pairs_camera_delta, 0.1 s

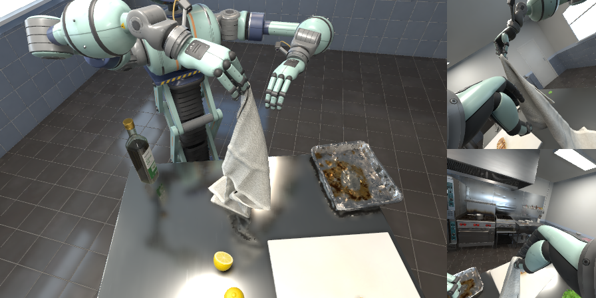R 38 -131 573, 60 51 62, 57 28 -77, 0, tips 16 39 125, 22 50 126, 6 48 126, -12 47 122. L 145 -131 795, -22 92 33, 46 -20 87, 46, tips 15 -16 124, 21 -78 126, 4 -77 126, -12 -77 122. Camera 842, -5 -69 -72

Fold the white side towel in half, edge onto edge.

R: position x=+0 y=-1 z=+0 rotation rx=-0.1 ry=+0.0 rz=+0.0 grip=+1 thumb thumb_x=+3 thumb_y=+35 thumb_z=-19 index index_x=-3 index_y=-21 index_z=-11 middle middle_x=-1 middle_y=-11 middle_z=-7 | L: position x=-24 y=+18 z=+40 rotation rx=+1.9 ry=-1.6 rz=-2.7 grip=+1 thumb thumb_x=+0 thumb_y=+1 thumb_z=+0 index index_x=+0 index_y=+0 index_z=+0 middle middle_x=+0 middle_y=-1 middle_z=+0 ring ring_x=+0 ring_y=+0 ring_z=+0
